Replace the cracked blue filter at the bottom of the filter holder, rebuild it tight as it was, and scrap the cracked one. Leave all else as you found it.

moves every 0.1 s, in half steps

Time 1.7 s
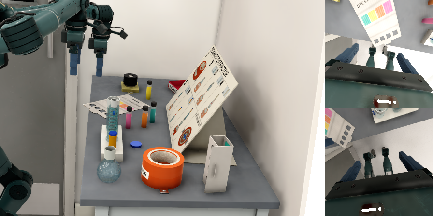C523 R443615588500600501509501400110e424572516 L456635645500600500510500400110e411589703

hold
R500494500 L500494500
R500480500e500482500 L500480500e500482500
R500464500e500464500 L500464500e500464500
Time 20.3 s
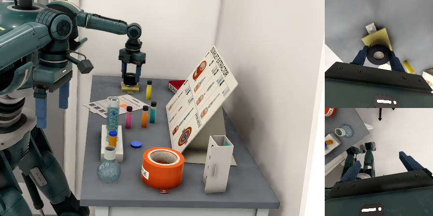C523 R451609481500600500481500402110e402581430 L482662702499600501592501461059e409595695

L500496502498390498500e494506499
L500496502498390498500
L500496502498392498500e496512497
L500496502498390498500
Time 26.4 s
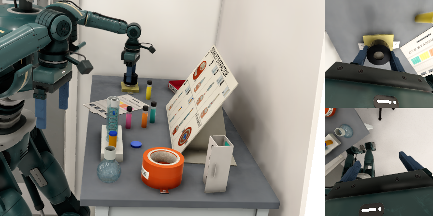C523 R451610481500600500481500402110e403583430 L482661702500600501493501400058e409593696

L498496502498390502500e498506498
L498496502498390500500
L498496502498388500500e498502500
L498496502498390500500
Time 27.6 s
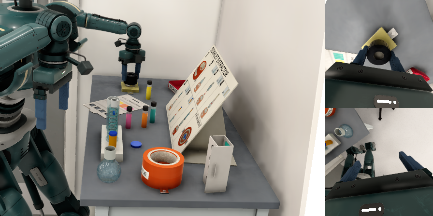C523 R451610481500600500481500402110e402582430 L482661702500600500569500573058e409596695

L498494502500412500500
L498494502500438500500
L498494502500468500500
L498494502500488500500
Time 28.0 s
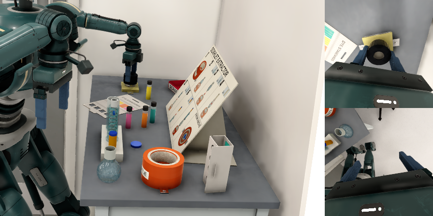C523 R451610481500600500481500402110e403582430 L482661702500600500528500596058e409596695

hold
hold
L500500500
hold
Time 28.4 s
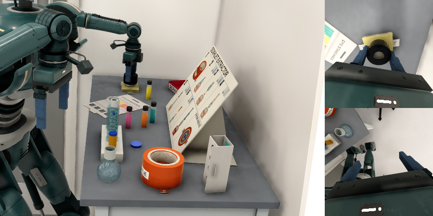C523 R451610481500600500481500402110e403582430 L482661702500600500527500596058e409596695

hold
hold
L498496500500522500510
L498494502500546500509
L498494502500574500500
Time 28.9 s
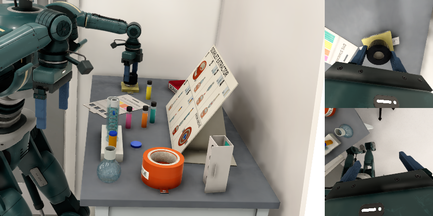C523 R451610481500600500481500402110e403582430 L482660703500600500542500591067e409596695

L500498500500596500500e500500500
L502502500500606500500
L500502500500610500500
L500500500500610500500e500500500
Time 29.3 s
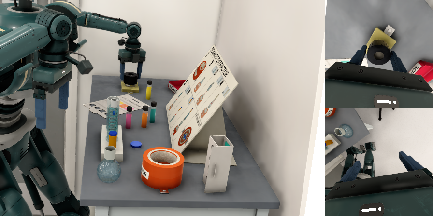C523 R451610481500600500481500402110e403582430 L482660703500600501593500536067e409594695

L500500498500608498500
L500500500500608500500
L500500500500608500500e504498501
L500500500500608500500
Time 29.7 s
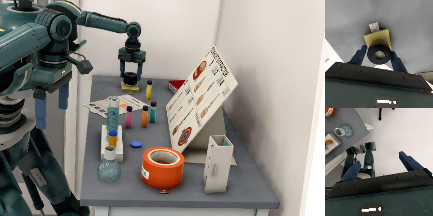C523 R451610481500600500481500402110e403582430 L482660703500600500590500456067e409594695

L500500500500608500500
L500500500500608500500e502500500
L500500500500608498500
L500502500500608498500
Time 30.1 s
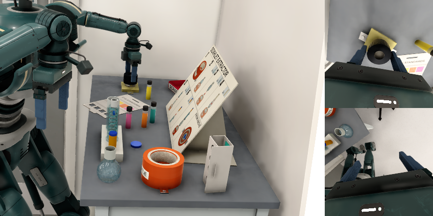C523 R451610481500600500481500402110e403582430 L482660703500600500530500405067e409594695

L500500500500610500500e504498501
L500500500502608500500
L500502500502608500500
L500500500500608500500e502498500
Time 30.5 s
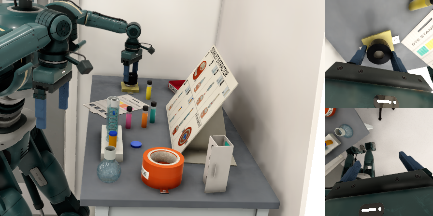C523 R451610481500600500481500402110e403582430 L482661703500600500450500413067e409592696

L500500500500608500500
L500500500500608498500
L500500500500610498500e498498500
L500500500500608500500
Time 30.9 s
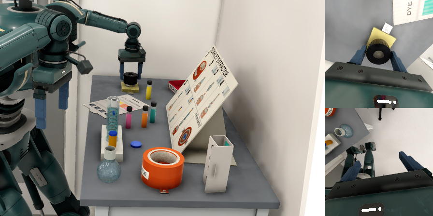C523 R451610481500600500481500402110e403582430 L482661703500600500403500477067e409592696

L500500500500610500500e500500500
L500502500500610500500
L500502500500608498500e500498500
L502500500500608498500
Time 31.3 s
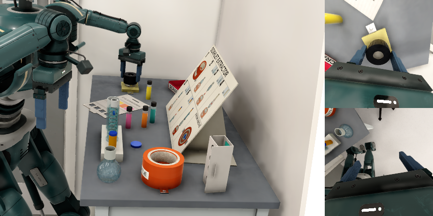C523 R451610481500600500481500402110e403583430 L482661703500600500417500555067e409591696

L500500500502606500500e500500500
L500500500502586500500
L500500500500554500488
L500500500500508500500
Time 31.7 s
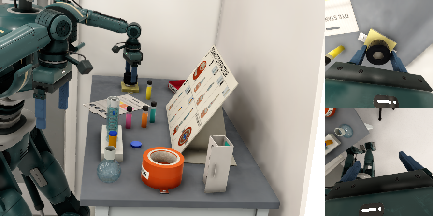C523 R451610481500600500481500402110e403583430 L482661703500600500465500594066e410591696

L500500500500466500500
L500500502500428500493e496508497
L500500502500402500500
L500498502500392500500
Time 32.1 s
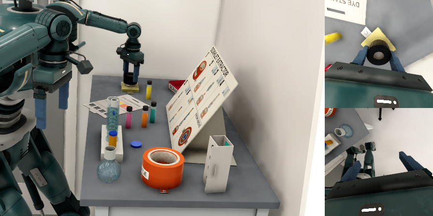C523 R451610481500600500481500402110e403582430 L482661702500600500426500568059e409592696

L500498502500392500500e496500499
L499498504500390500500
L499498504500390500500e496504499
L497498504500388500500
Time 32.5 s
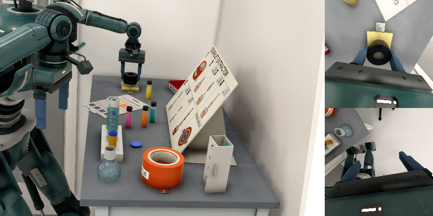C523 R451610481500600500481500402110e403583430 L482661702500600501400500493059e409592696

Re500500498 L497498504498390500500e498506500
L497498504498390500500
L497498504498390500500e496502499
Re496500499 L497496504500390502500
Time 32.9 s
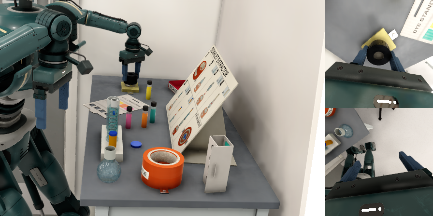C523 R451610481500600500481500402110e403583430 L483661702501600500436501423059e409592696

L495496503498388502500e496506499
L496496501498388502500
L496496501498392502500e496504499
Re496494499 L496496501498390502500
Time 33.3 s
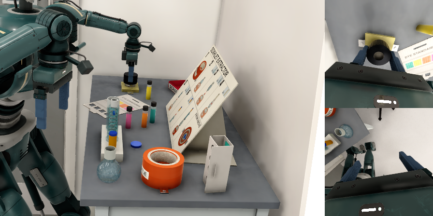C523 R451610481500600500481500402110e403583430 L483661702501600501513501401059e409593696

L496496501498390502500e496506499
Re500498500 L496498501498390500500
L500498500500390500500e494508499
Re496496499 L500498500500390502500
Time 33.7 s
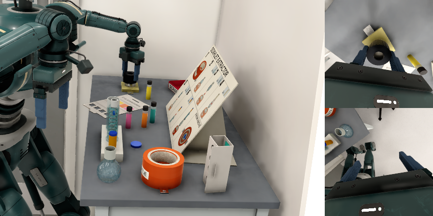C523 R451610481500600500481500402110e403583430 L482660703500600500582500443059e409593695

L500500500498392500500e500512498
L500498500500392500500
L500500500500392500500
L500500498500392500500e500508500
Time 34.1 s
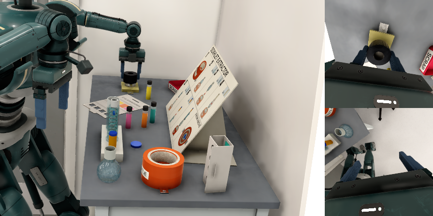C523 R451610481500600500481500402110e402582430 L482660703500600500598500521059e409594695

L500498500500392500500
L500498500500390500500
L500498500498394500500e498502500
L500500500498414500500
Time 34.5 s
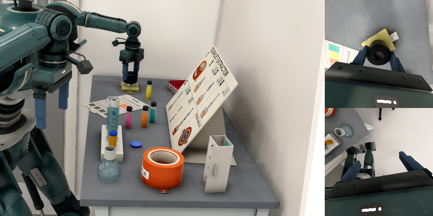C523 R451610481500600500481500402110e403583430 L482660703500600500553500585059e408595695

L500498500500440500500
L500498500500470500500e498504500
L500500500500490500500
hold
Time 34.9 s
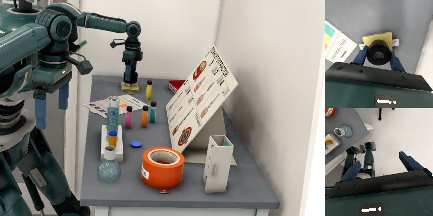C523 R451610481500600500481500402110e403583430 L482660703501600500526500596059e408596695

hold
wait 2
L502500498
hold
hold
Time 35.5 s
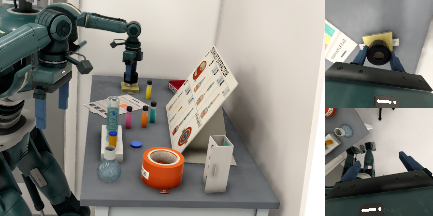C523 R451610481500600500481500402110e403583430 L482660702500600500527500596059e408596695

hold
L500486500
L500468500
L498456500
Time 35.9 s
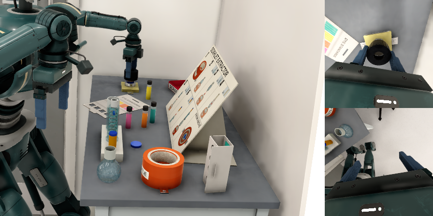C523 R451610481500600500481500402110e403583430 L482655702500600500527500596059e408596695

L494450497500502500500
L480454488500514502500
L459466479500526502500
L434482470500534500500e437512477
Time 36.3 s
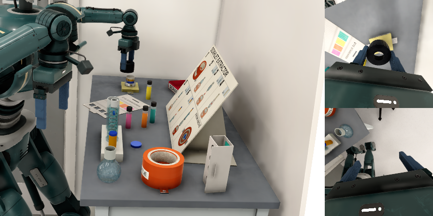C523 R451610481500600500481500402110e403583430 L476646699500600501539499592059e404595694

L419496462500536500500
L422512460500536500500
L431526466500536502500
L457550480498536502500e455506476
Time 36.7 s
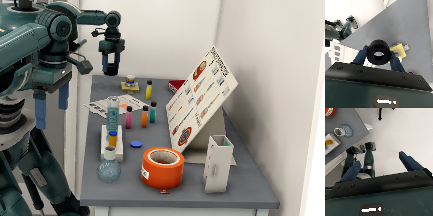C523 R451610481500600500481500402110e403582430 L460650691500600501563499578059e387597686

L483570493498534500500e484514489
L496564497500526500500
L500544500502516500500
L500522500500508500500
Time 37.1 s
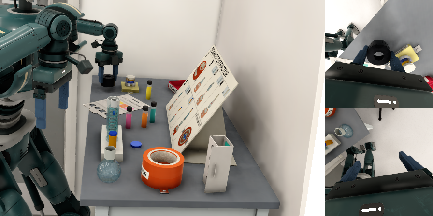C523 R451610481500600500481500402110e403583430 L459662691500600500576500566059e385598685

L500506500
hold
hold
L500508500
L500516500
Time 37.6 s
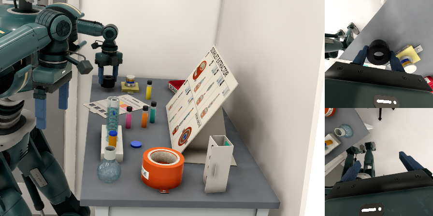C523 R451610481500600500481500402110e403583430 L459663691500600500576500565059e385598685

L500522500
L500524500
L500520500
L502512500e500508500
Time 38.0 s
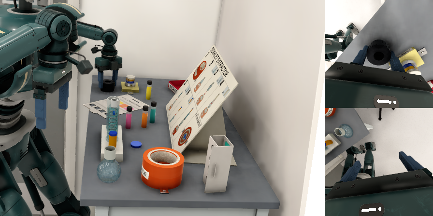C523 R451610481500600500481500402110e403583430 L459668691500600500576500565059e386599686

hold
L500504500
hold
hold
L500500500500500500500
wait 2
L500500500
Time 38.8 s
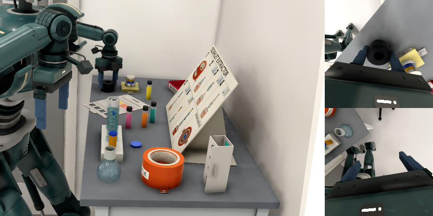C523 R451610481500600500481500402110e403583430 L459668691500600500576500565059e386600686

L500500500500500500513
hold
hold
hold
L500498500
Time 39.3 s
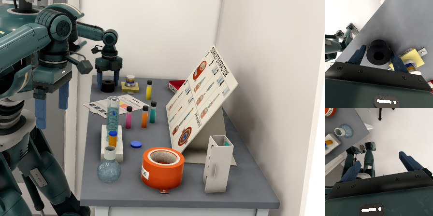C523 R451610481500600500481500402110e403583430 L459668691500600500576500565072e386599686

L500490500
L498478500
L498462500
L502450500500506500500
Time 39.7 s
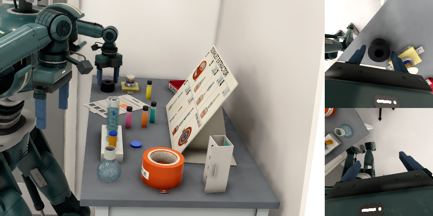C523 R451610481500600500481500402110e403583430 L459663691500600501576500565072e385598685

L510448504498520500500e502496502
L521454510498530500494
L534468516500534500500
L547480522500536500490
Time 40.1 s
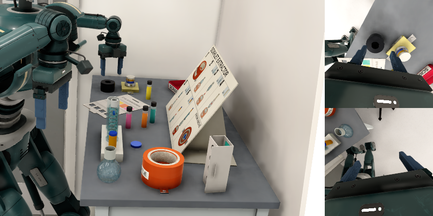C523 R451610481500600500481500402110e403583430 L463653693500600500587500549066e389597688

L556490528500536500500
L562498531500536498494
L564500531500536498500e561500525
L556500526502530500500e554500519
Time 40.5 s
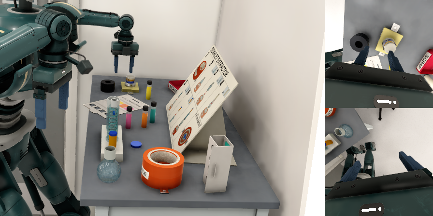C523 R451610481500600500481500402110e403583430 L476652699500600500597500524054e402595693

L543498520502522500500e540500513
L524498512500514500500e525500506
L509500506e512504502
Le502500500
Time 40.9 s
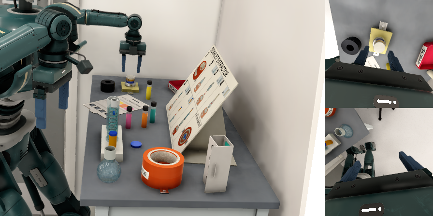C523 R451610481500600500481500402110e403583430 L482652702500600500599500512054e408596695

hold
hold
L500512500500500498495
L502524502
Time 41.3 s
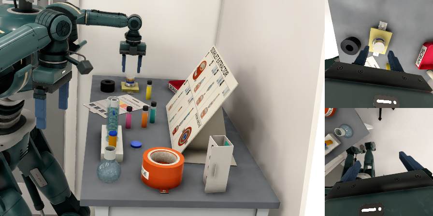C523 R451610481500600500481500402110e403583430 L482653702500600500599500512051e408596695

L502528502
L500528500
L500526500
L500522500
